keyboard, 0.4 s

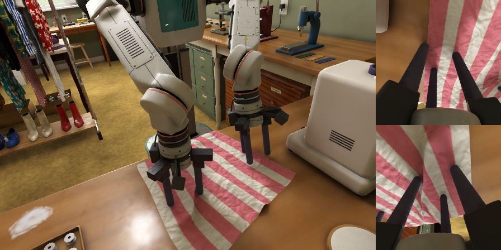R -55 429 380, 0 100 0, -61 0 -79, 70. L 145 425 491, 11 97 -21, -50 -12 -85, 58. Camera 1202, -5 54 84, 100 10 0

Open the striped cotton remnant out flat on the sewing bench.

L> a3 r6 w3
